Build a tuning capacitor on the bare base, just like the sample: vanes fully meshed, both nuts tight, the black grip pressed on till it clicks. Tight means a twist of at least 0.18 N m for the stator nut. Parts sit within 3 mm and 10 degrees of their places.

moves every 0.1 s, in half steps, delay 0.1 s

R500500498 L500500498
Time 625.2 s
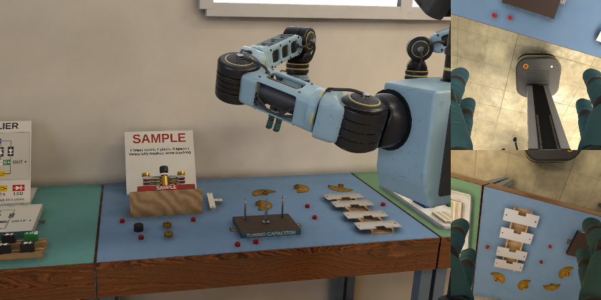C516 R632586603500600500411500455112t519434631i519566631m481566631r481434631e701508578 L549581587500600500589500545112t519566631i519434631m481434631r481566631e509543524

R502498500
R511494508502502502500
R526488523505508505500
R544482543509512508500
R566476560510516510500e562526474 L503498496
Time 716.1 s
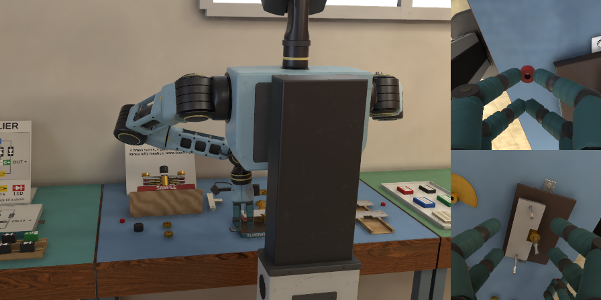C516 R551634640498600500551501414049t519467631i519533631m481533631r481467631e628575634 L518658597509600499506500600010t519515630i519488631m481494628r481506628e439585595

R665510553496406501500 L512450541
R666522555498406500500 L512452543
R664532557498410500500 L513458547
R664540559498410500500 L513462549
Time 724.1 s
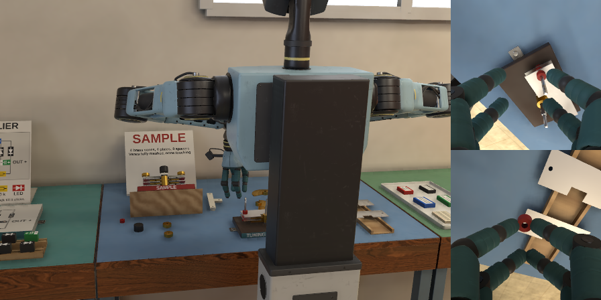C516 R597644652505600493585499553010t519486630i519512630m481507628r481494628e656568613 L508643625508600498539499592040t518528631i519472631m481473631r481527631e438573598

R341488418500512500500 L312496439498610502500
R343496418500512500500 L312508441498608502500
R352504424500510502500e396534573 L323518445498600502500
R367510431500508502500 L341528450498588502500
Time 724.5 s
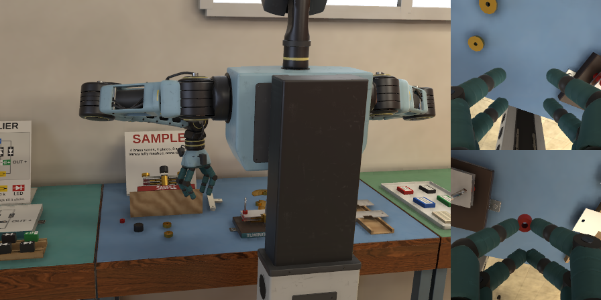C516 R572642639505600493588499547010t519486630i519512630m481507628r481494628e644573625 L479642616506600494584499554040t518528631i519472631m481472631r481528631e421567575

R393514444500506502500 L373532461500564502500
R423516458 L408532472500542502500
R456512473 L446522483
R480506488
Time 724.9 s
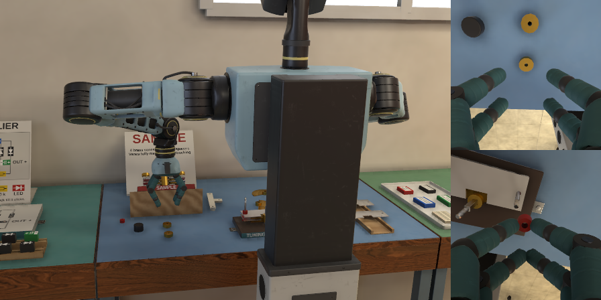C516 R554644631505600492590499544010t519486630i519512630m481507628r481494628e629578633 L458647610503600492598499522040t518528631i519472631m481472631r481528631e416565557

R495502495
R500500498500500502500
hold
hold
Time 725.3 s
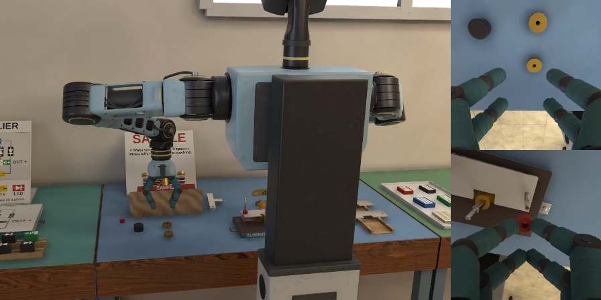C516 R553645630504600492590500544010t519486630i519512630m481507628r481494628e626579634 L456648610502600492598500520040t518528631i519472631m481472631r481528631e416565555

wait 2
R506500499 L504498499
hold
L504498499
hold
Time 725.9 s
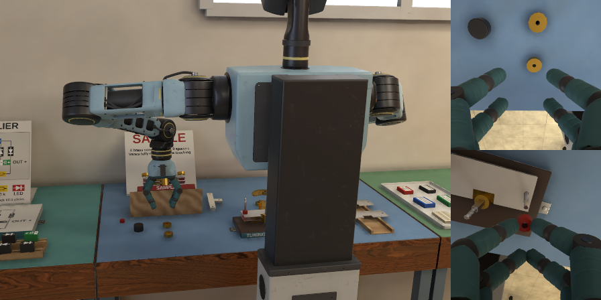C516 R553645630504600492590500544010t519486630i519512630m481507628r481494628e627579634 L457648610502600492598500520040t518528631i519472631m481472631r481528631e416565555

hold
R499502506
R497502514
R495504515
R495506513
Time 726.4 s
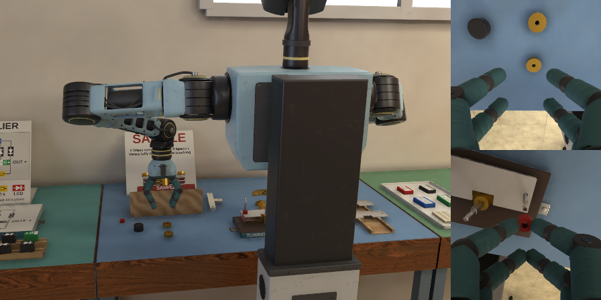C516 R553645631504600492590500544010t519486630i519512630m481507628r481494628e626579634 L457648610502600492598500520040t518528631i519472631m481472631r481528631e416565555

R498508508
R502510502
R502510500
R502510498
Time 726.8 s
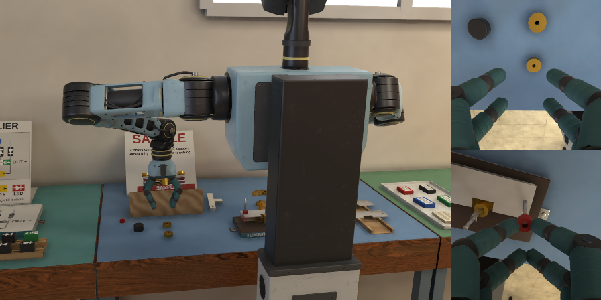C516 R552646633504600492590500544010t519486630i519512630m481507628r481494628e626579634 L457648610502600492598500520040t518528631i519472631m481472631r481528631e416565555

hold
hold
hold
hold
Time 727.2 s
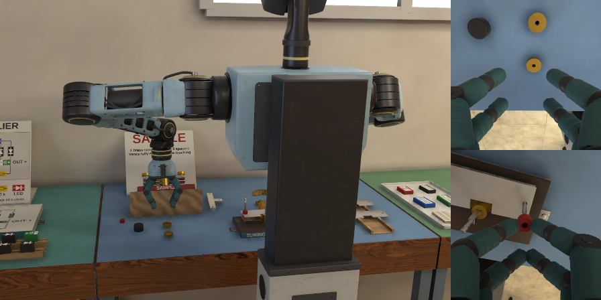C516 R552648633504600492590500544010t519486630i519512630m481507628r481494628e626580634 L457648610502600492598500520040t518528631i519472631m481472631r481528631e416565555

R502506498
R500514498
R500520498
R500522498
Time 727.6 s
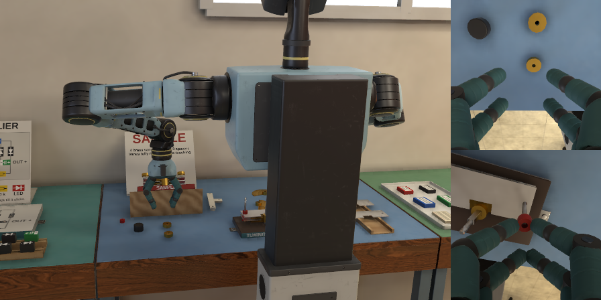C516 R552648633504600492590500544010t519486630i519512630m481507628r481494628e625580634 L457648610502600492598500520040t518528631i519472631m481472631r481528631e416565555

R502518498
R502514498
hold
hold
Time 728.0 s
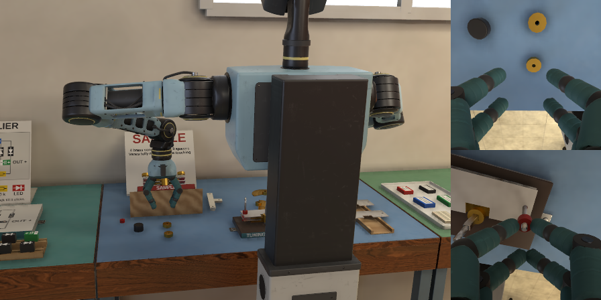C516 R552652633504600492590500544010t519486630i519512630m481507628r481494628e625582634 L457648610502600492598500520040t518528631i519472631m481472631r481528631e416565555

hold
hold
R502510498
R502522498
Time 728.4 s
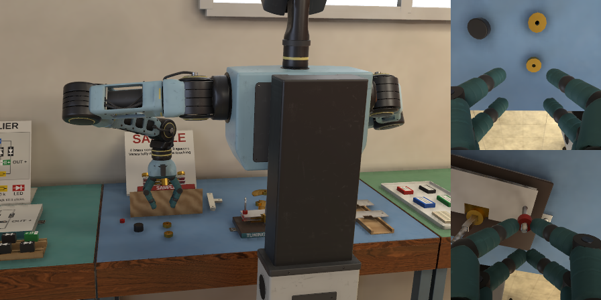C516 R552652633504600492590500544010t519486630i519512630m481507628r481494628e625582634 L457648610502600492598500520040t518528631i519472631m481472631r481528631e416565555

R502536498
R502542498
R502538498
R502528498
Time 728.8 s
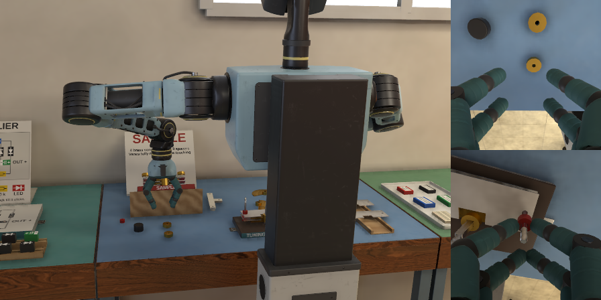C516 R552657633504600492590500544010t519486630i519512630m481507628r481494628e624584633 L457648610502600492598500520040t518528631i519472631m481472631r481528631e416565555

R502516498
hold
hold
hold
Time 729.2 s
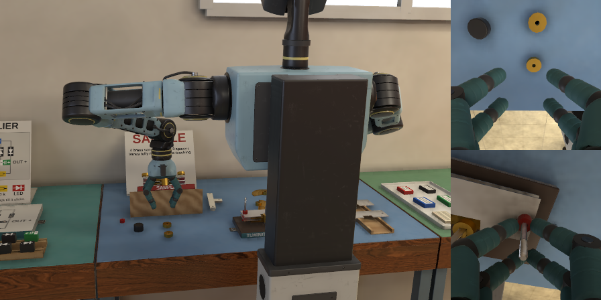C516 R552660633504600492590500544010t519486630i519512630m481507628r481494628e624585633 L457648610502600492598500520040t518528631i519472631m481472631r481528631e416565555

Rt500506498i500491496m500496498r500504498
R502498498t500502500i500497499m500499500r500501500
Rt500499500i500501500m500501500r500499500
Rt500497500i500503500m500503500r500497500
R502496498t500495500i500505500m500505500r500495500
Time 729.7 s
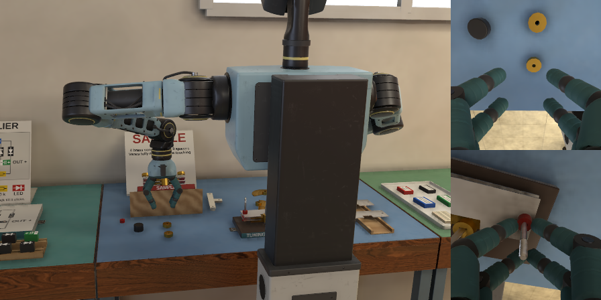C516 R552660633504600492590500544012t519485631i519513631m481508629r481493629e624585633 L457648610502600492598500520040t518528631i519472631m481472631r481528631e416565555

R500490498t500485500i500516500m500517502r500483502
R500476498t500488500i500513500m500517502r500482502
R500458500t500493500i500510500m500515502r500485502
R500434510r500491501
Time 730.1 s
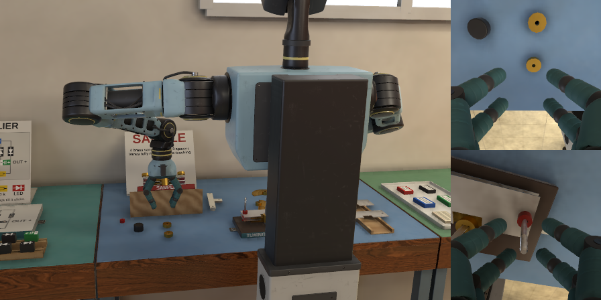C516 R552658633504600492590500544037t519472631i519526631m481522630r481479630e624585633 L457648610502600492598500520040t518528631i519472631m481472631r481528631e416565555

R501416527500496500500
R496422562500492500500
R493442597500488500500
R489472616500488500500m500501500r500499500
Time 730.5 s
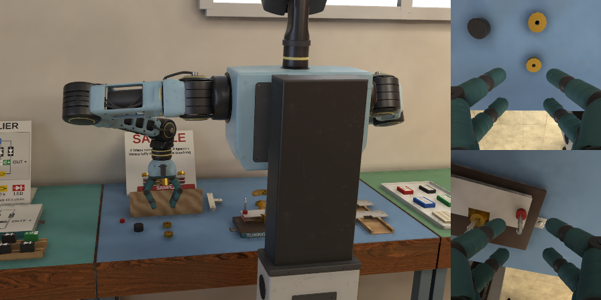C516 R552646639504600492589500546039t519472631i519528631m481527631r481473631e625580634 L457648610502600492598500520040t518528631i519472631m481472631r481528631e416565555

R489496616500488500500 L502500500
R494516593
R498526563502494500500
R499522535
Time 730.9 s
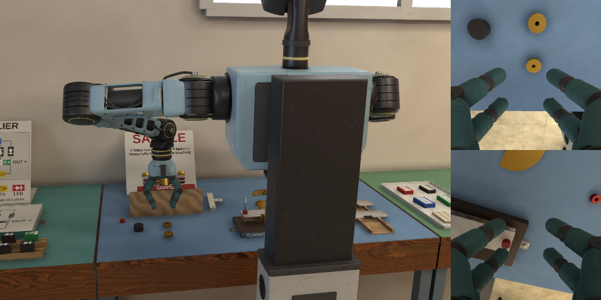C516 R550646656505600491586500552039t519472631i519528631m481528631r481472631e620577637 L457648610502600492598500520040t518528631i519472631m481472631r481528631e416565555

hold
hold
hold
hold
B501500500
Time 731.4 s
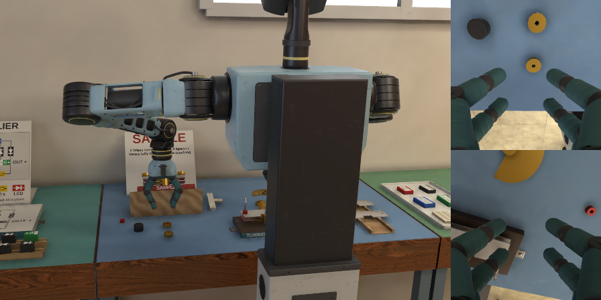C516 R550648659505600493585500552039t519472631i519528631m481528631r481472631e618578637 L457648610502600492598500520040t518528631i519472631m481472631r481528631e416565555

B508496500
R502500498 B521491500
B533485500
B537483500
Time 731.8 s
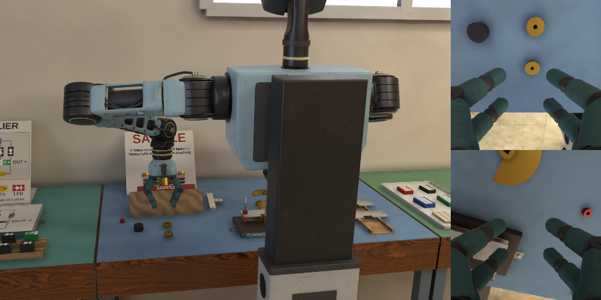C516 R550647662505600493585499553039t519472631i519528631m481528631r481472631e619578641 L457648612502600492598499520040t518528631i519472631m481472631r481528631e417565559

B534485500
B523490500
hold
hold
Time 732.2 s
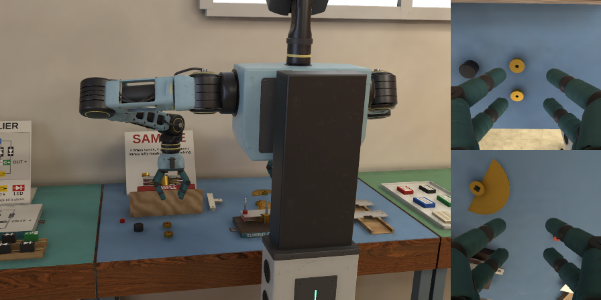C516 R554649679504600492585501552039t519472631i519528631m481528631r481472631e622578656 L461648630502600491598500520040t518528631i519472631m481472631r481528631e420565573

hold
hold
hold
hold
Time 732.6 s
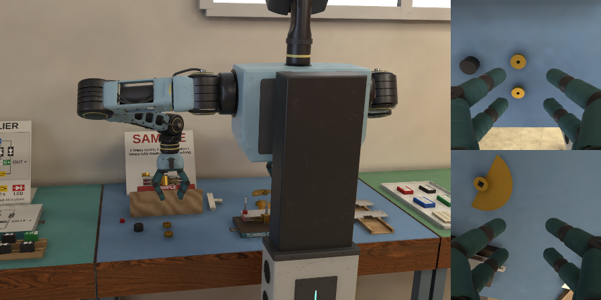C516 R554647676505600493585500553039t519472631i519528631m481528631r481472631e622578656 L461648627502600492598499520040t518528631i519472631m481472631r481528631e420565573

hold
hold
hold
hold
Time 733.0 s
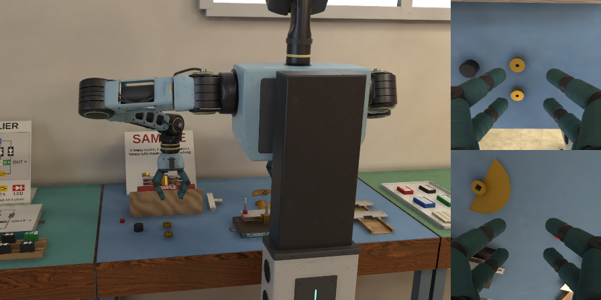C516 R554648678505600493585500552039t519472631i519528631m481528631r481472631e622578656 L461648628502600492598500520040t518528631i519472631m481472631r481528631e420565574

hold
Rt500503500i500497500m500497500r500503500 L486486499t500497500i500504500m500503500r500497500
R500498500i500496500m500496500r500504500 L466476497t500496500i500505500m500505500r500495500
R493498513t500506499i500491498m500491498r500509498 L429478496i500505500
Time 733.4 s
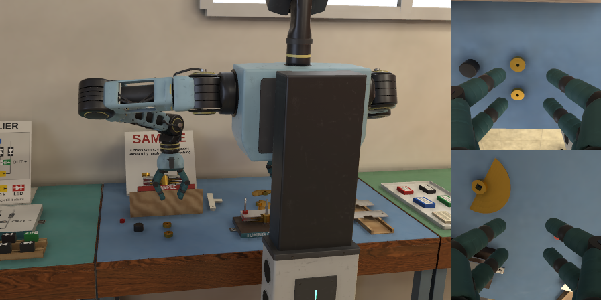C516 R554648678505600493585500552039t519473631i519528631m481527631r481472631e622578656 L461648628502600491598500520039t518528631i519472631m481472631r481528631e420565573

R483500533t500501500i500499500m500499500r500502500 L395496496t500496500i500505500m500505500r500495500
R471518564t500504499i500494499m500494499r500506499 L368524498t500496500r500496500
R459538586t500500501i500501501m500502501r500498501 L356550498t500501500i500501500m500501500r500499500
R455558595i500501501 L364570498500500502500t500497500i500506499m500506499r500494499
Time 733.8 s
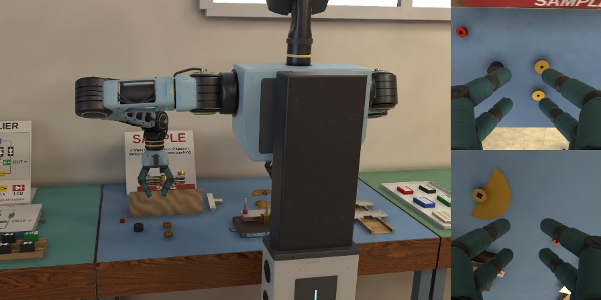C516 R552649682505600492585500552029t519477631i519522630m481522630r481478630e618578657 L446646628502600492598499520029t518523631i519478631m481478631r481522631e420563566

R456568591 L382580497t500498500i500501500m500501500r500499500
R468564571 L413574497i500505499m500504499r500495499
R478554549 L444562497t500501500i500499500m500499500r500501500
R491534527 L470538496t500500501i500498500
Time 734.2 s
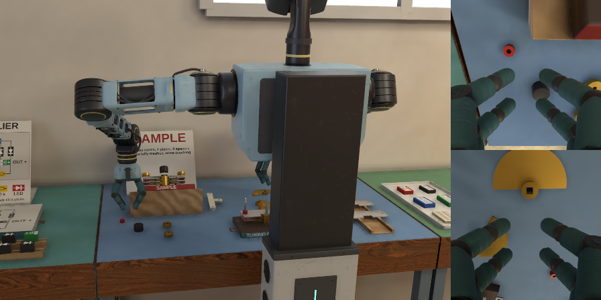C516 R544659697505599491585501552030t519477631i519523631m481523631r481477631e601582657 L426658628503600491598499520023t518521631i519481631m481481631r481519631e420564567

Lm500498501
hold
hold
hold
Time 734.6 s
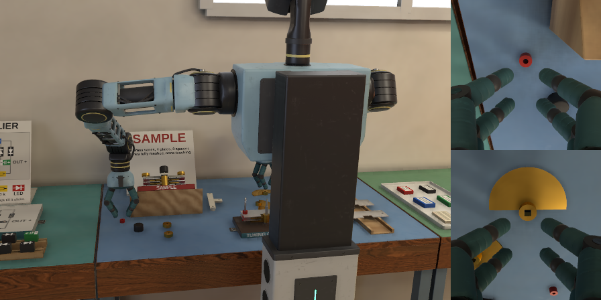C516 R543663700505600492585500552030t519477631i519523631m481524631r481476631e595584655 L422663628502600491598500520025t518521631i519480631m481480631r481520631e420565569

R502506498 L502504502
R504512499500498500500 L502512502
R504520499 L499520504
R504526499 L500526502
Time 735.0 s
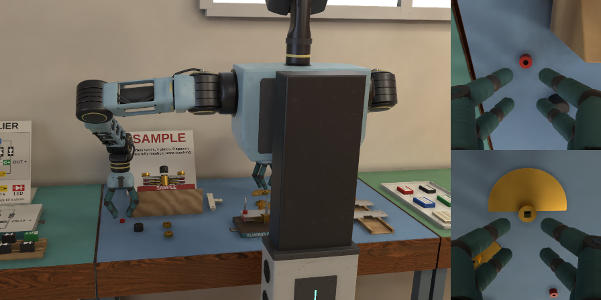C516 R543664700505600493585500553030t519477631i519523631m481524631r481476631e594584655 L422664628502600491598500520025t518521632i519479631m481479631r481520631e420566569

R504528499 L500526502
R502528498 L502526500
R504522499 L502522498
R503516496 L502516498
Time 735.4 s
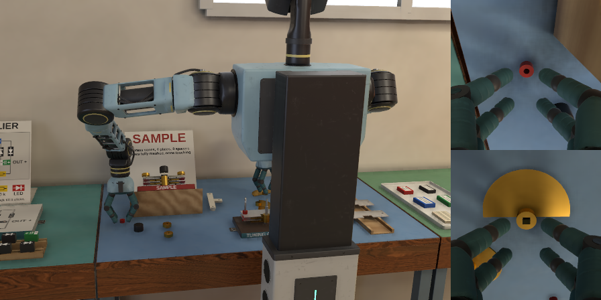C516 R543668701505600492585500553030t519477631i519523631m481524631r481476631e592586654 L422669628502600491598500520025t518521632i519479631m481479631r481520631e421567572

R502508498
R502504498 L502504498
hold
hold
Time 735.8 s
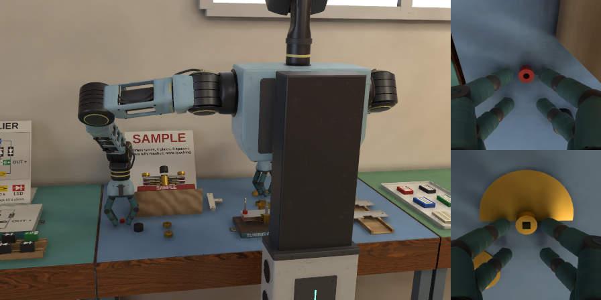C516 R543670701504600492585500553030t519477631i519523631m481524631r481476631e590587653 L422671628502600492598500520025t519520631i519479631m481479631r481520631e421568573

Rt500499500
hold
R502502498500498500500t500512500i500488500m500489500r500512500 Lt500494500i500510501m500505500r500491501
hold
Rm500488500r500512500 Li500505500m500505500r500496500
Rt500500499i500496498m500498499r500502499 Lt500494500i500505500m500505500r500496500
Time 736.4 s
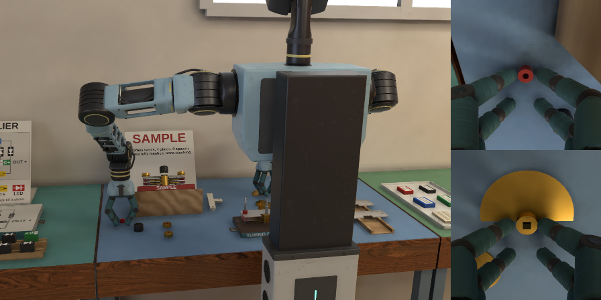C516 R543670701504600493584500554018t519484632i519518632m481517631r481483631e590587653 L422671629502600492598500520017t519517631i519484632m481482631r481515631e421568573

Rt500503497i500491496m500496497r500504497 Lt500499500i500502500m500505500
Rt500506496i500487494m500493496r500507496 Lt500498499i500504499m500502499r500497499
R503492496m500493496r500507496 Lt500495497i500510496m500506497r500493497
R501476494t500509497i500487495m500493497r500507497 Lt500492496i500514494m500510495r500489495
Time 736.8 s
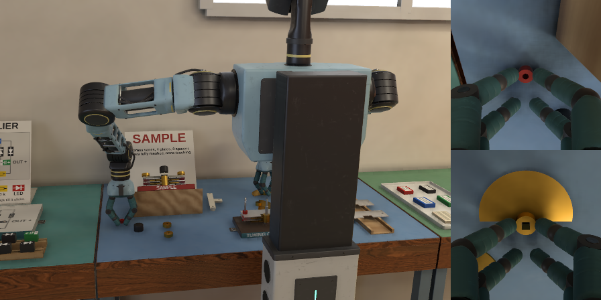C516 R543670701504600493584500554017t519483631i519517631m481511629r481489629e590587653 L422671629501600492598500520013t519514632i519485632m481487631r481512631e421568573

R502450482500504500500 Lt500491497i500515494m500510496r500489495
R500424459500508500500
R499406424500512500500
R493398389498518500500
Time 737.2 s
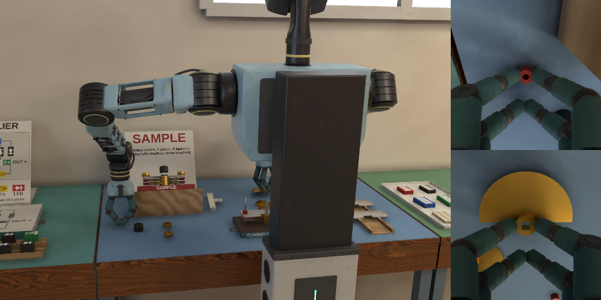C516 R543665699504600493585500553016t519484630i519516631m481507627r481494627e596585655 L421671629501600492598500520010t519513631i519487631m481492628r481505628e421568573

R491404360498522500500
R489416339498524500500
R489430329498526500500
R490444323496526499500
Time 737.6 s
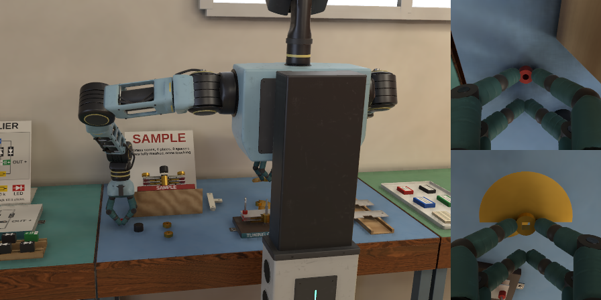C516 R541649679503600494590500543016t519484630i519516631m481507627r481494627e610580657 L422671629501600492598500520010t519513631i519487631m481493628r481505628e421568573

R488460320496526499500
R489472318496526499500
R488486322496524499500
R490498333496520499500
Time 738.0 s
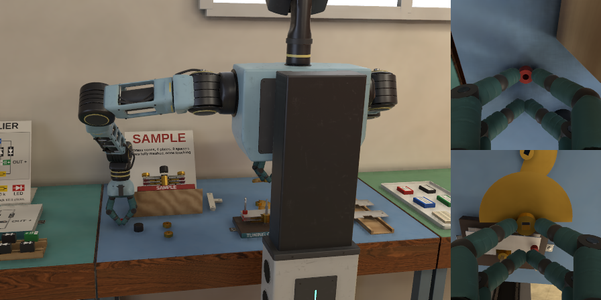C516 R539642651502600493595500530016t519484630i519516631m481507627r481494627e614580657 L422671629502600492598500520010t519513631i519487631m481493628r481505628e421568573

R492508356496516501500
R493514389
R497514424
R500510459498502500500
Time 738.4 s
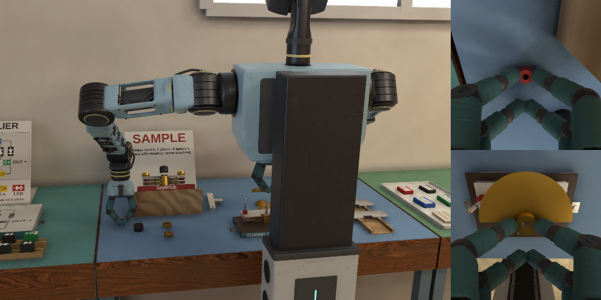C516 R537643627502600492598500521016t519484630i519516631m481507627r481494627e609585655 L422671629502600492598500520010t519513631i519487631m481493628r481505628e421568573

hold
hold
hold
hold
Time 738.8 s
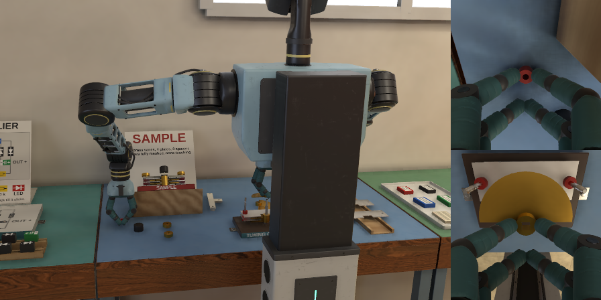C516 R537644622502600491598500520016t519484630i519516631m481507627r481494627e607587655 L422671629501600492598500520010t519513631i519487631m481493628r481505628e421568573

R500500500t500514495i500478491m500489496r500511495
R500504502t500521490i500468483m500480488r500521488
R500512502t500522489i500467481m500479487r500521486
R502518500t500522489i500466480m500479486r500521486
R502526500i500466481m500479487
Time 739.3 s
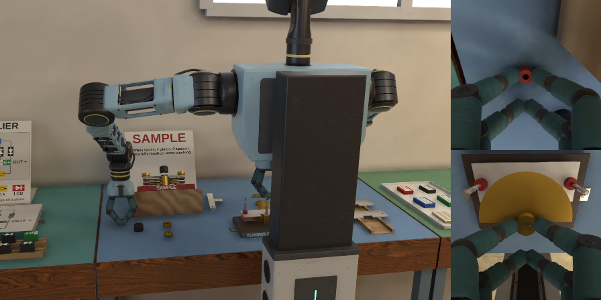C516 R537645623502600491598500520015t519485630i519516631m481505627r481495627e607587655 L422671629501600492598500520010t519513631i519487631m481493628r481505628e421568573

R502530500r500521487
R502532498
R502528498
R500522498
